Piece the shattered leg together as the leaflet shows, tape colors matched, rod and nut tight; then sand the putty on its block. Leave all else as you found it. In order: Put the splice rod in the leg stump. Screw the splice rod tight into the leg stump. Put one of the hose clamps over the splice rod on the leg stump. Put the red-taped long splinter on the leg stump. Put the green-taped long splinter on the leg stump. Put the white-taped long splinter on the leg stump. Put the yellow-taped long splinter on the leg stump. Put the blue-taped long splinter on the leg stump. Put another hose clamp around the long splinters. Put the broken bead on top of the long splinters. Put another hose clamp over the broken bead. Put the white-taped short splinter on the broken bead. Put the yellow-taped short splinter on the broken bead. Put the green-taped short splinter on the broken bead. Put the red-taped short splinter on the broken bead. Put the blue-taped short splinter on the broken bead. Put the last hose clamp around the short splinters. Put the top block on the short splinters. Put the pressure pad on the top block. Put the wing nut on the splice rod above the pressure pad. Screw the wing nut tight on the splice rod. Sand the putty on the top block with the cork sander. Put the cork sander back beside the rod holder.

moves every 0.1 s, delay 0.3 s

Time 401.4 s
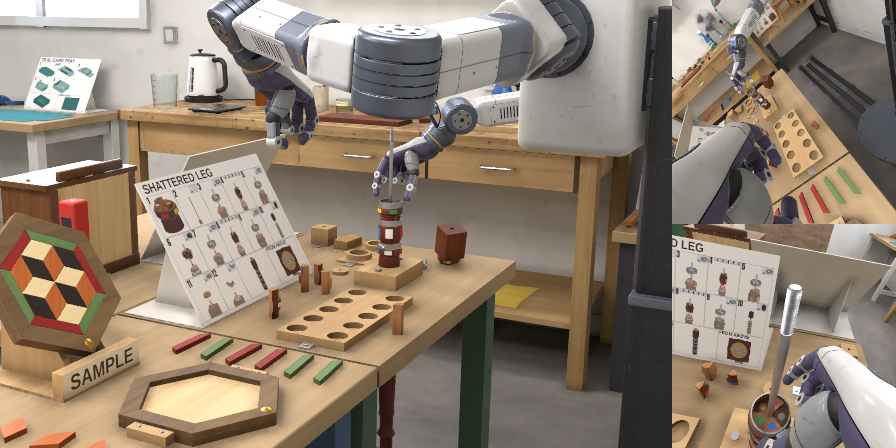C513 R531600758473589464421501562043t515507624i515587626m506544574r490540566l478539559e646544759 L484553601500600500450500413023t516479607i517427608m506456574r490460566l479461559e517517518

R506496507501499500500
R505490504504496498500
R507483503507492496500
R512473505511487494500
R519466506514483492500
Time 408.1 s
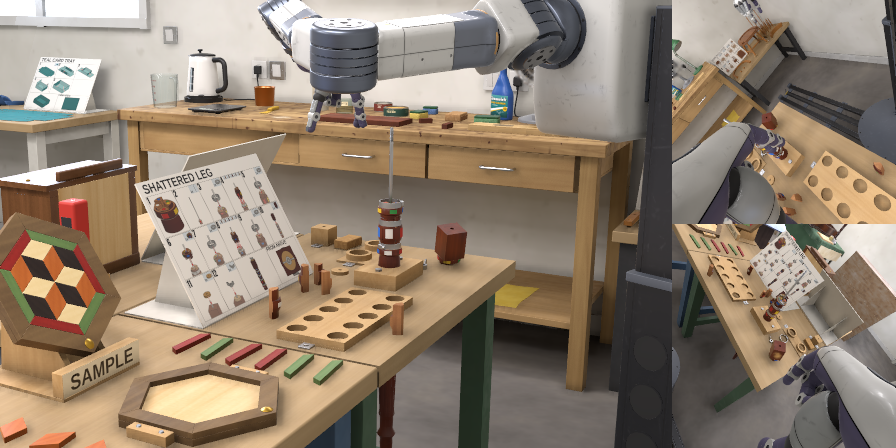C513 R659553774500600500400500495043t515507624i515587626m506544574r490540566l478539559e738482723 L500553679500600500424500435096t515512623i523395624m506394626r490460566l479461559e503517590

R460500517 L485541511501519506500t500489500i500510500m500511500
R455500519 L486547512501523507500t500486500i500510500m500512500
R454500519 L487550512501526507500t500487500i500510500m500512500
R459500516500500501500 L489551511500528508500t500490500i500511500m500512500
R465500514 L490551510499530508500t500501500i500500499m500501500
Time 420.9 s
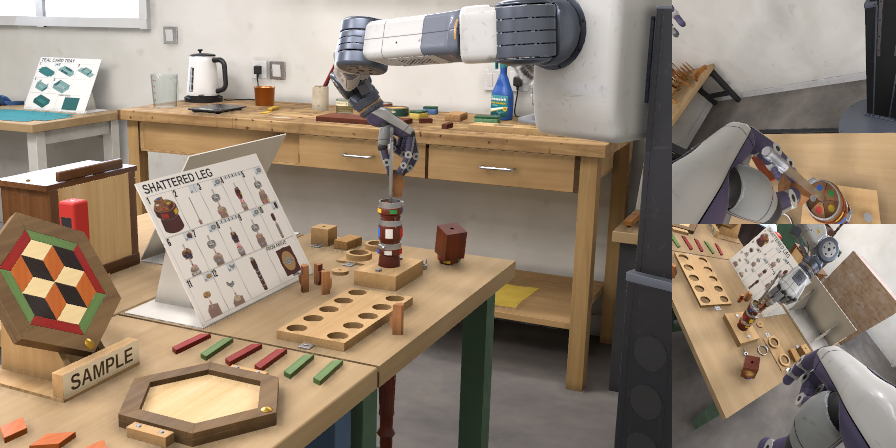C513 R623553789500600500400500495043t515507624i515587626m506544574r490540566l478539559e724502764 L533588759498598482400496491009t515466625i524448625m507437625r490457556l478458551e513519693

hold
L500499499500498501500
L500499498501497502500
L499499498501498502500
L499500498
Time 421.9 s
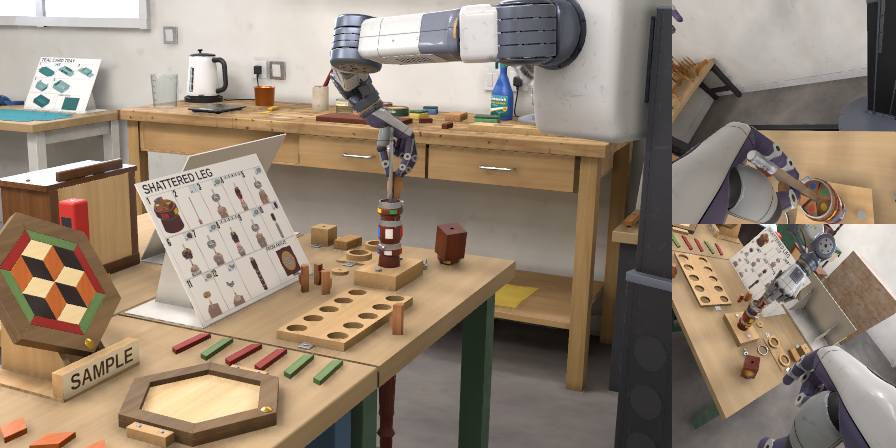C513 R623553789500600500400500495043t515507624i515587626m506544574r490540566l478539559e724502764 L532588757496598482401494489009t515466625i524448625m507437625r490457556l478458551e510518690

L500503500
hold
L501501501
L501500502
L502500502
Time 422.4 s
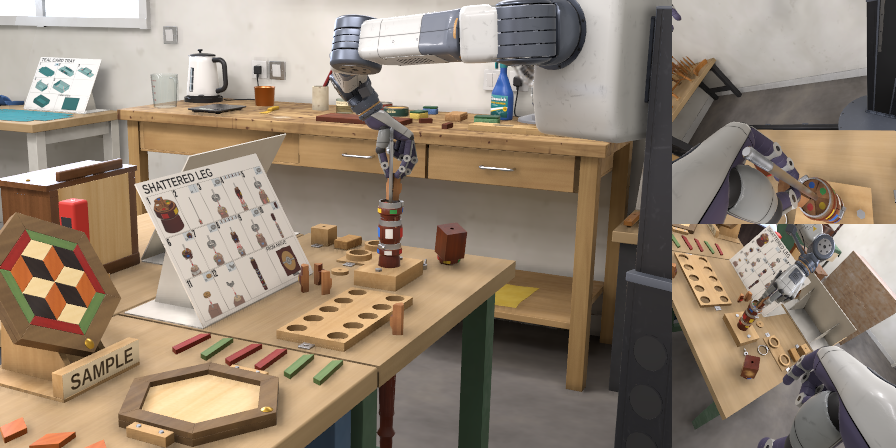C513 R623553789500600500400500495043t515507624i515587626m506544574r490540566l478539559e724502764 L532590757496598482401494489009t516466624i524448625m506437625r490457556l478458551e510518690

L501500502
L501500502
hold
hold
L500501500
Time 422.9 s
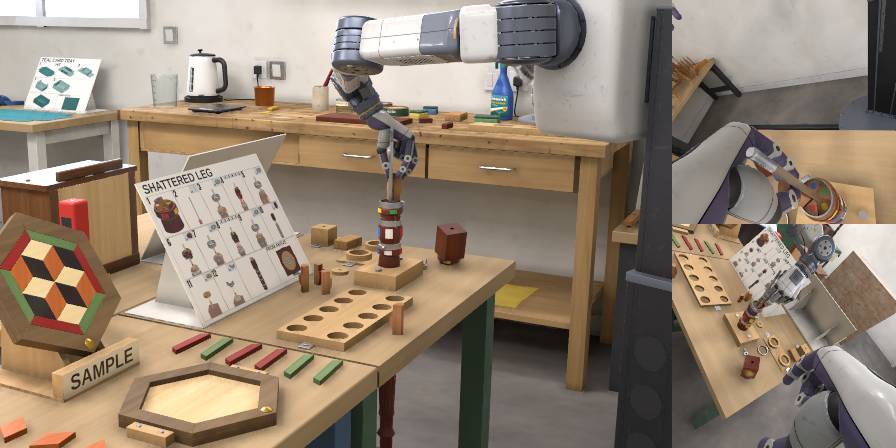C513 R623553789500600500400500495043t515507624i515587626m506544574r490540566l478539559e724502764 L533590758496598482401494489009t516466624i524448625m506437625r490457556l478458551e511518690

L500503500
L500504500
L500503500t499492498i500501500m500507497
L499502499
hold
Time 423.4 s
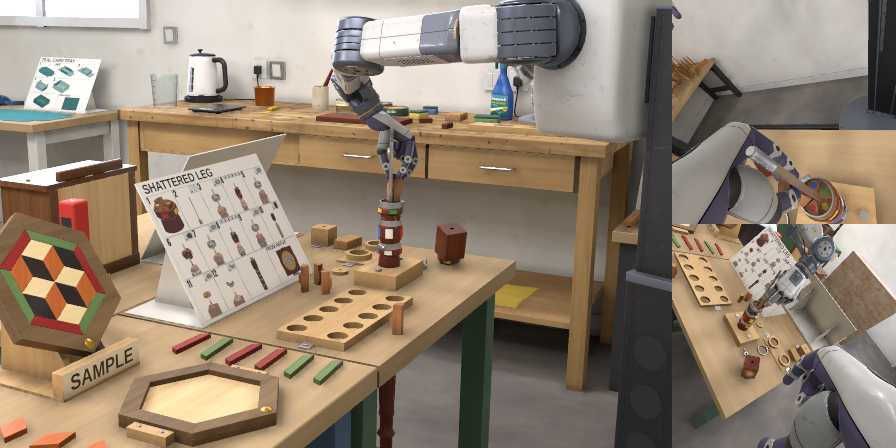C513 R623553789500600500400500495043t515507624i515587626m506544574r490540566l478539559e724502764 L533590758496598482401494489009t516466624i524448625m506437625r490457556l478458551e511519691

L499501498
L499501498
L499502498
hold
hold
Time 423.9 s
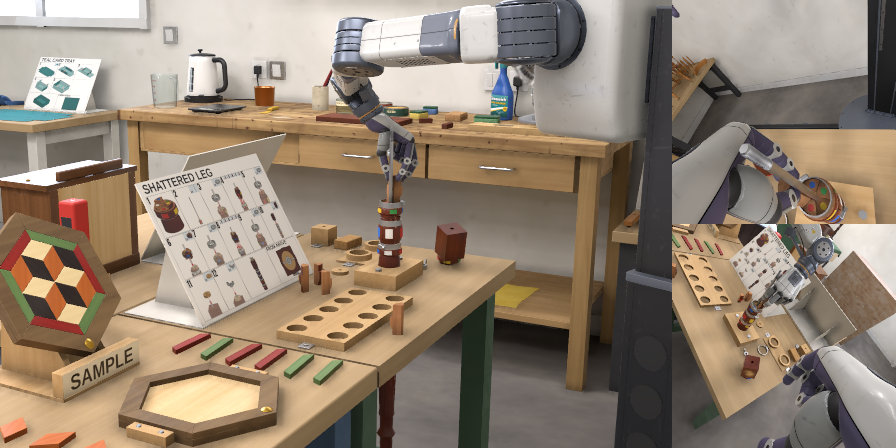C513 R623553789500600500400500495043t515507624i515587626m506544574r490540566l478539559e724502764 L533591758496598482401494489008t516466624i524448625m506437625r490457556l478458551e511519691

L499502500
hold
hold
L500500500
L500498500
L500496500
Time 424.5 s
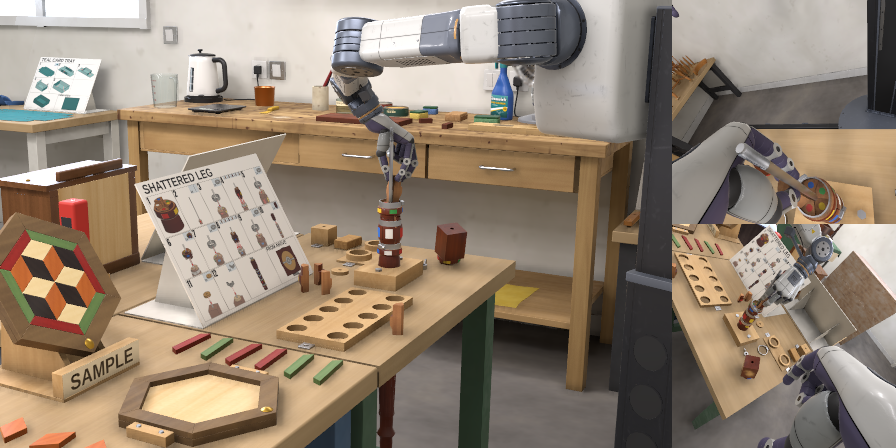C513 R623553789500600500400500495043t515507624i515587626m506544574r490540566l478539559e724502764 L532591757496598482401494489008t516466624i524448625m506437625r490457556l478458551e511519690

L500494500
L500494500
L500495500
hold
Lt498494498m500506497
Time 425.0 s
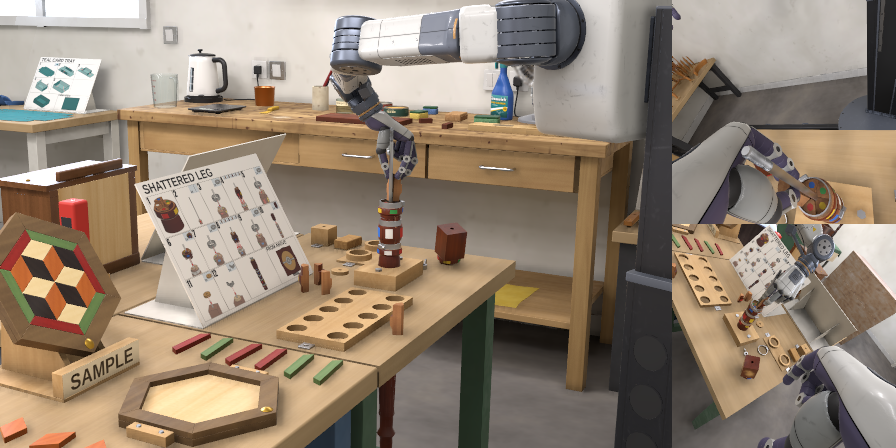C513 R623553789500600500400500495043t515507624i515587626m506544574r490540566l478539559e724502764 L532589757496598482401494489008t515466624i524448625m506437625r490457556l478458551e510518690

Lt498495499i499500500m500505498r500501501
Ll501501501
Lt500495499r500501501
Lr500500501
L500500501499499499500
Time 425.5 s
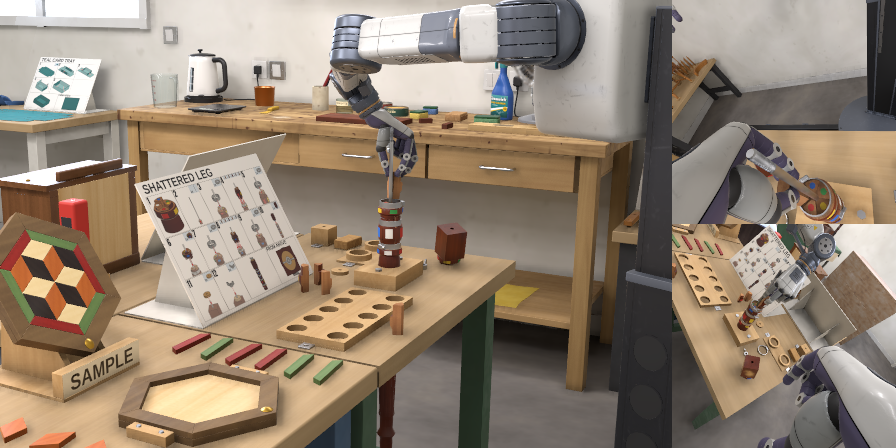C513 R623553789500600500400500495043t515507624i515587626m506544574r490540566l478539559e724502764 L532589757496598482401494489009t514467624i523448625m506437625r490457557l478458551e510518690

L500499502499498498500
L499499501499499498500
L499500499
L499501498500500499500
L499501498
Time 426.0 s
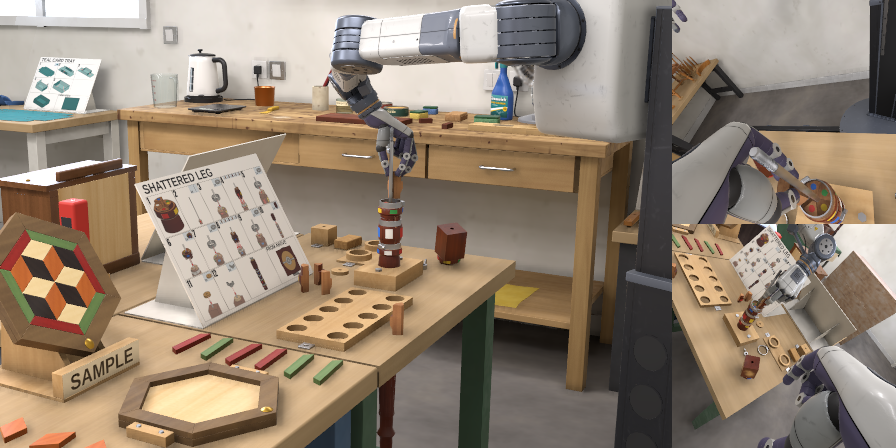C513 R623553789500600500400500495043t515507624i515587626m506544574r490540566l478539559e724502764 L532588758498598481401496487009t514467624i523448625m506437625r490458558l479459552e510518690

L499502499
L500502499
L500503500
L500503500
hold
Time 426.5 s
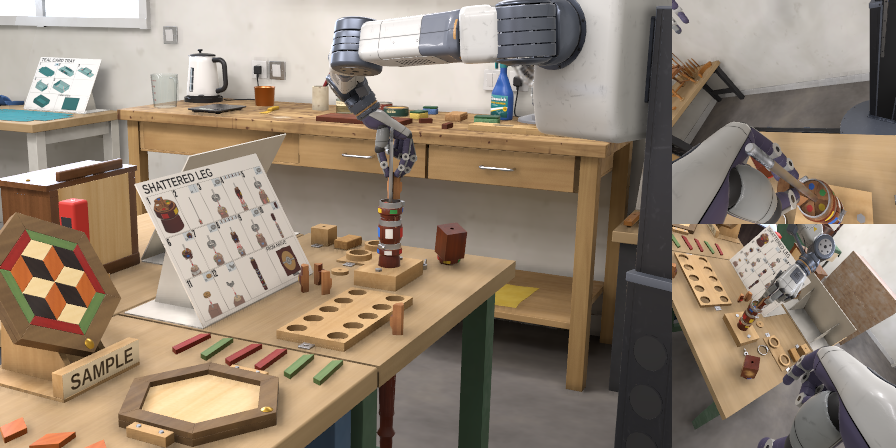C513 R623553789500600500400500495043t515507624i515587626m506544574r490540566l478539559e724502764 L532589757499598481401497487009t514467624i523448625m506437625r490458558l479459552e510519690

L501500501
L501500502
L501500502
L501500502t501494498l500500501
L501500502
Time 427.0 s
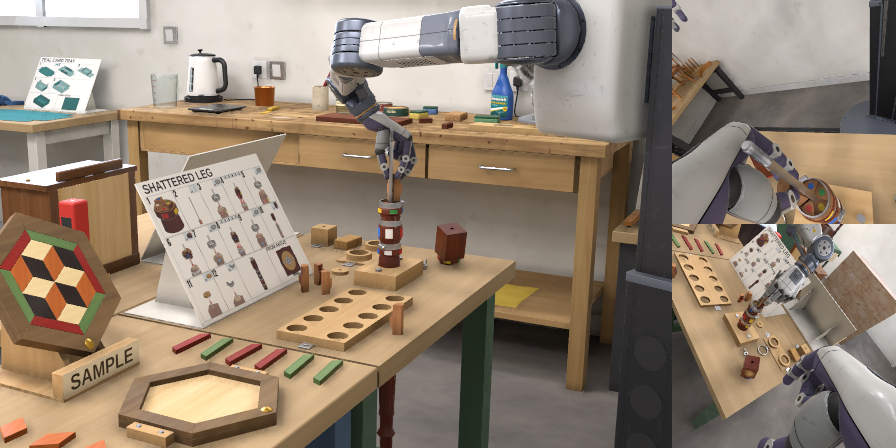C513 R623553789500600500400500495043t515507624i515587626m506544574r490540566l478539559e724502764 L532590757499598481401497487009t514467624i523448625m506437625r490458558l479459552e510520690

hold
hold
L500501500
L500502500
L500503500m500506498
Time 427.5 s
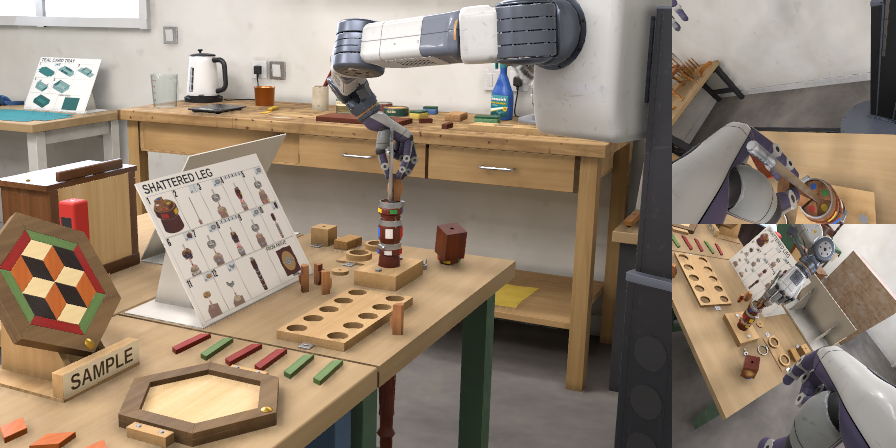C513 R623553789500600500400500495043t515507624i515587626m506544574r490540566l478539559e724502764 L533590758499598481401497487009t515466624i523448625m506437625r490458558l478459553e511520691

L500503500
Lt501493499l500500499
L499502499t501493498r500500499
L499501498
L499501498i500501499m500507497
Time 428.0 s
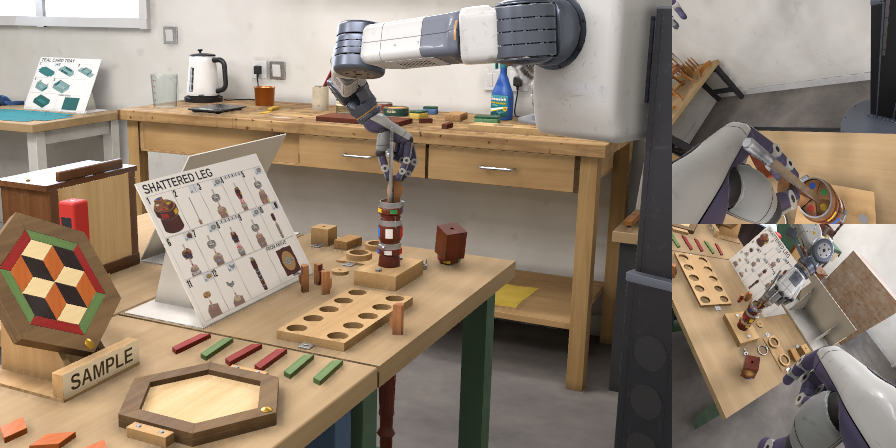C513 R623553789500600500400500495043t515507624i515587626m506544574r490540566l478539559e724502764 L533591758499598481401497487009t515466624i523447625m506437625r490458558l478459553e511520691

Ll501499500
L499501499
Ll500499499
L500501500t500493498r500499499
L500501500
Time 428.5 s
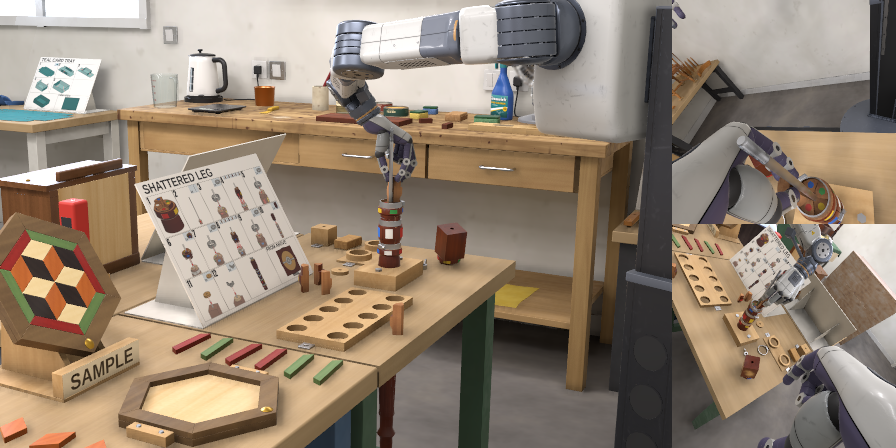C513 R623553789500600500400500495043t515507624i515587626m506544574r490540566l478539559e724502764 L532591758499598481401497487009t515466624i523447625m506437625r490458557l478459552e511521690

hold
hold
Lt500496499i500501500m500504498
Lt500499500i500501500m500501500
Lt500502500i500498500m500498500
Lt500504500i500496500m500496500
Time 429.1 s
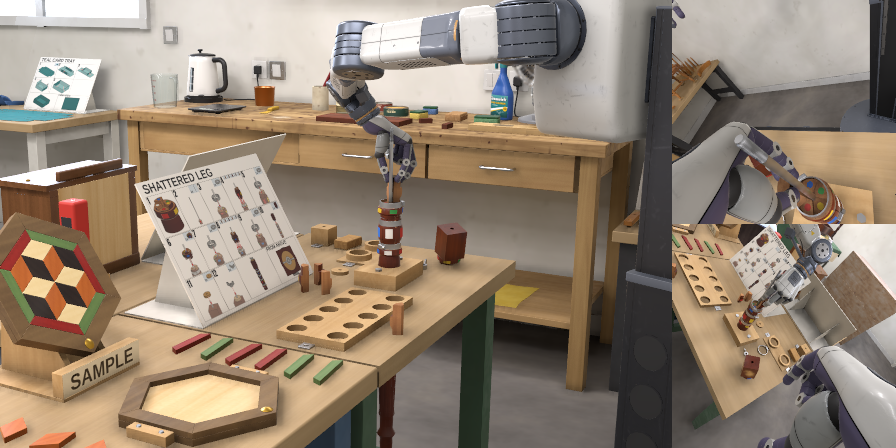C513 R623553789500600500400500495043t515507624i515587626m506544574r490540566l478539559e724502764 L532592757499598481401497487009t515466624i523447625m506437625r490457556l478458551e511521690

Li500496500
Lt500502500
Li500493500m500502500r500502504l501502502
Li500493500r500501504l500501503
L500499500i500494501r500502506l501502505
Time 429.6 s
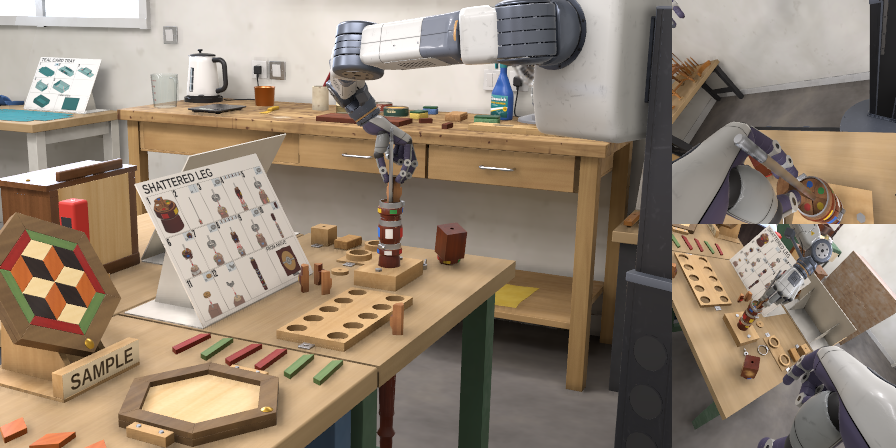C513 R623553789500600500400500495043t515507624i515587626m506544574r490540566l478539559e724502764 L532592757499598481401497487016t515470624i524444625m506433625r490457556l478458551e511521690

L500496500r500500504l500501503
L500494500
L500492500r500500502l500500502
L500492500
L500494500r500500502
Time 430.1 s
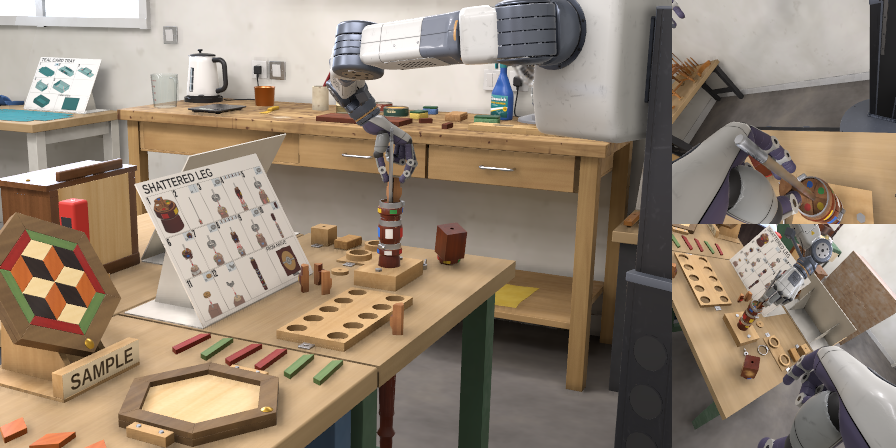C513 R623553789500600500400500495043t515507624i515587626m506544574r490540566l478539559e724502764 L532591757499598481401497487020t515470624i524436625m506435625r490459563l478460556e511520690

L500496500r500501501l500500502
Lm501500500r500501501
Ll501500501
hold
hold
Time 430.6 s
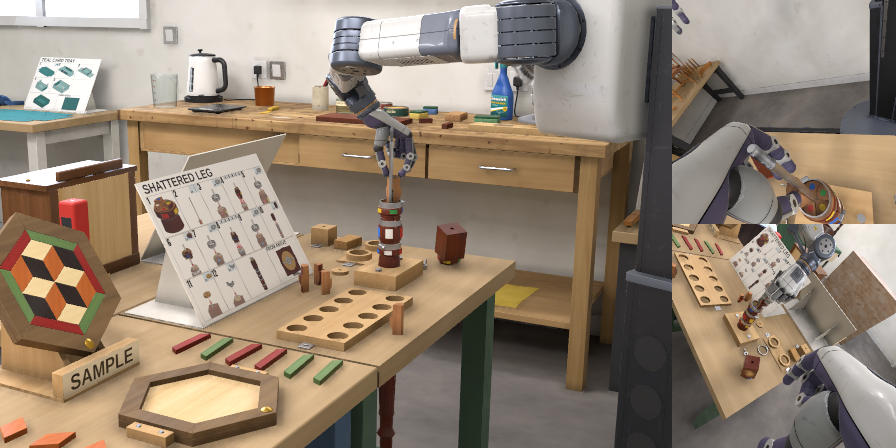C513 R623553789500600500400500495043t515507624i515587626m506544574r490540566l478539559e724502764 L532588757499598481401497487020t515470624i524436626m506435625r490459565l478461559e510518690

L502497503t500507500i500493500m500494500
L503494506
L504492509
L504492509
L503493507
L502496504501501501500
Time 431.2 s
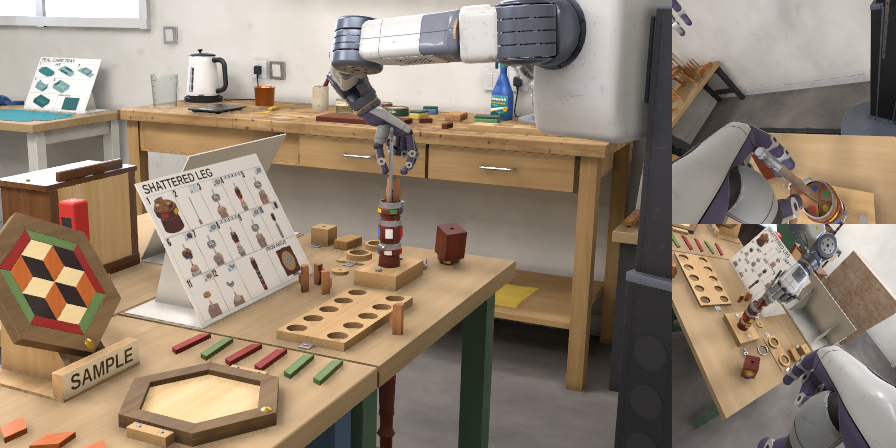C513 R623553789500600500400500495043t515507624i515587626m506544574r490540566l478539559e724502764 L532587758499598481401497487029t515475624i524431626m507431625r490460566l479461559e511518691

L498498504504504501500
L494500505509508502500
L491500508514513504500
L489500511518518505500
L488498514520521506500
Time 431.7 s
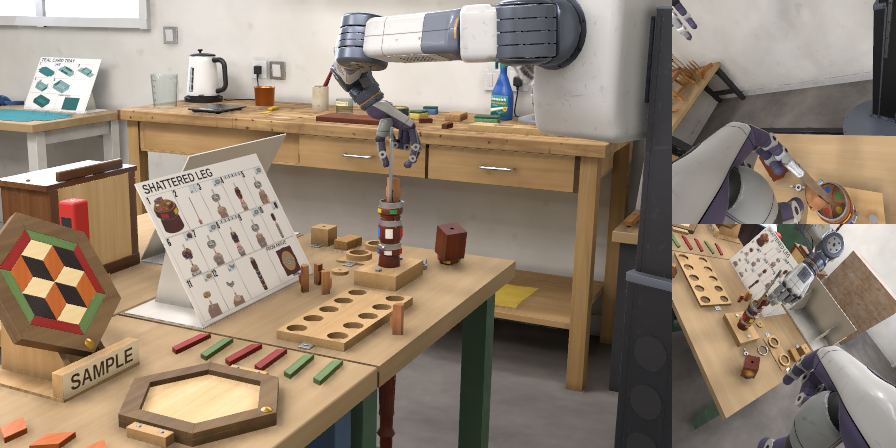C513 R623553789500600500400500495043t515507624i515587626m506544574r490540566l478539559e724502764 L534584762498599483401496489033t515477624i524429626m507429625r490460566l479461559e513517693

L488497515521522507500
L488495516521522508500
L488494516521522508500
L489492516521523509500
L490491516520524510500
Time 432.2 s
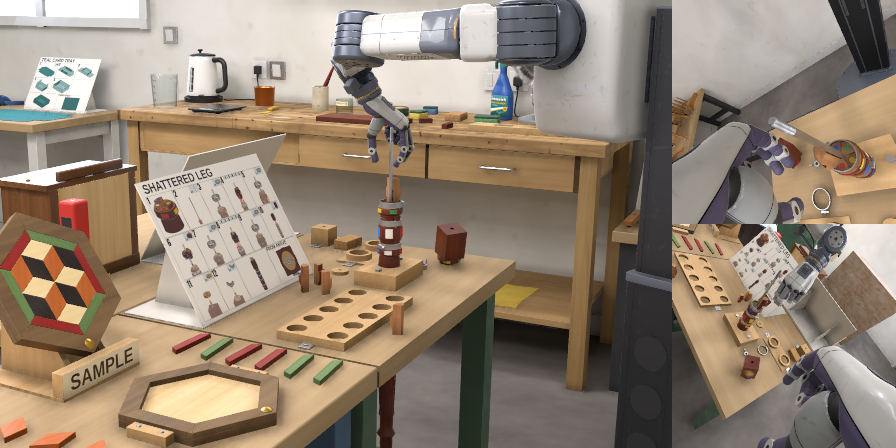C513 R623553789500600500400500495043t515507624i515587626m506544574r490540566l478539559e724502764 L527583770488597521404484522033t515477624i524429626m507429625r490460566l479461559e510515690

L490489516519524511500
L491489515518523511500e495494493
L491490513518523511500e494494494
L491493511517524512500
L492496509516525513500
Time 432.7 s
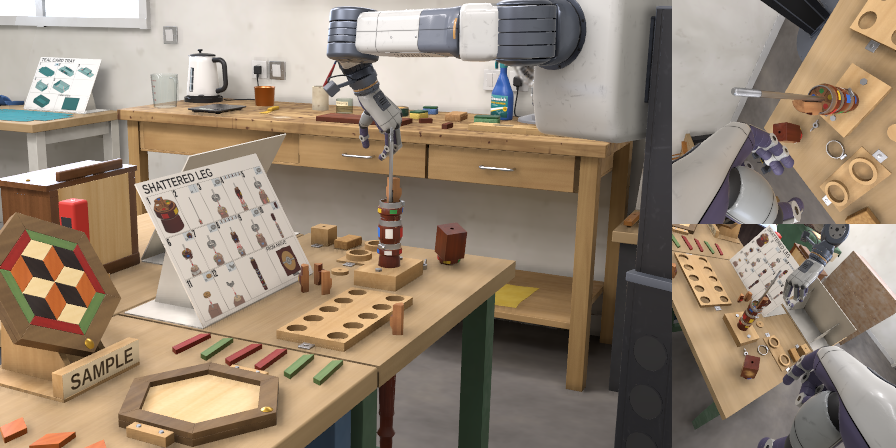C513 R623553789500600500400500495043t515507624i515587626m506544574r490540566l478539559e724502764 L522579779489583555421459546033t515477624i524429626m507429625r490460566l479461559e508513688

L493499506515525513500
L492504503514525514500
L493507501513525514500
L494509498512525515500
L495509497511525515500
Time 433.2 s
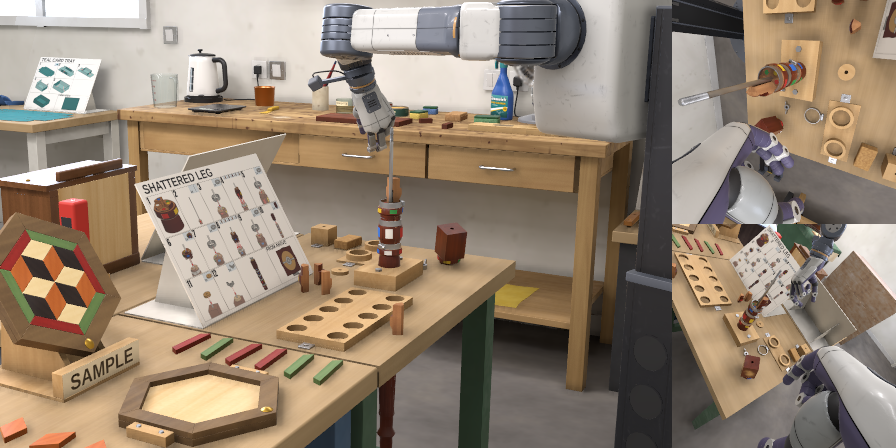C513 R623553789500600500400500495043t515507624i515587626m506544574r490540566l478539559e724501764 L518575786504561579457429556033t515477624i524429626m507429625r490460566l479461559e505512683

L496509495511525515500
L497509495511526515500
L498509494510526516500
L499508493510525516500
L500508492510525517500
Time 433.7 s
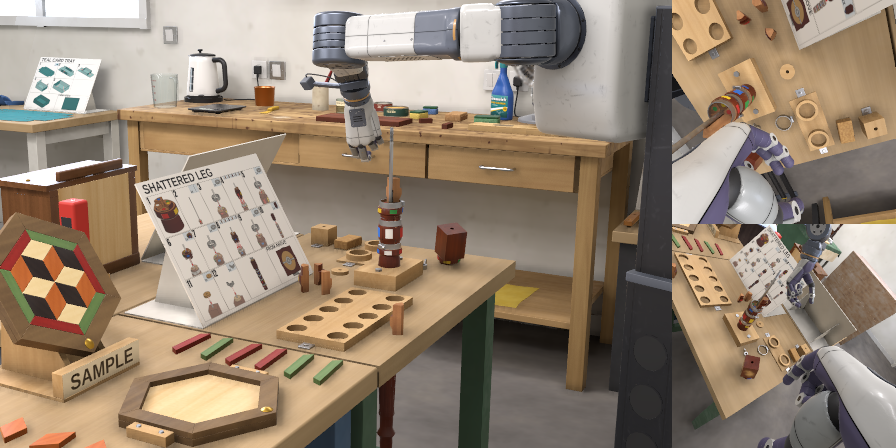C513 R623553789500600500400500495043t515507624i515587626m506544574r490540566l478539559e724501764 L516578785527547584503412548033t515477624i524429626m507429625r490460566l479461559e501516677

L501508491509525517500
L501508490509525517500
L500509489509525517500
L499511488508524518500e495501487
L496512486508524519500e495500488
